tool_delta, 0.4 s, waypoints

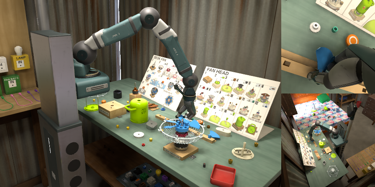R 207 588 1193, -56 80 -22, 75 60 29, 0, tips 43 34 123, 20 41 116, 5 40 64. Base. Camera 615, 0 33 94, 100 0 0

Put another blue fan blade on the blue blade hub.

R501502504501500499500t497503500i499500500m500499500
